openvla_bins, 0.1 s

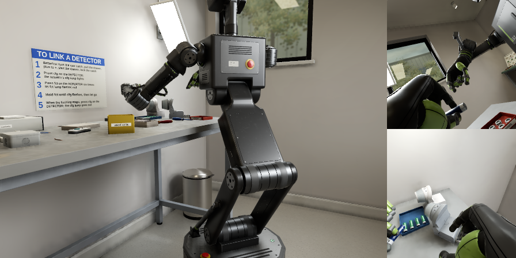R -30 -259 1665, -59 81 -3, -22 -12 97, 23, tips 15 21 124, 15 73 125, 6 43 75, -10 40 67, -22 39 59. L -174 -216 1629, 81 53 26, -51 85 -11, 1, tips 16 -36 124, 16 -59 125, 7 -45 63, -10 -42 56, -22 -42 51. Base. Camera 988, -1 -99 -12

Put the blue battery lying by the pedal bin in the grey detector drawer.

110 130 124 126 130 135 60 128 128 128 128 128 128 128 128 128 128 128 128 128 128 128 130 129 130 133 135 120 0 128 128 128 128 128 128 128 128 128 128 128 128 128 128 128 128 128 128
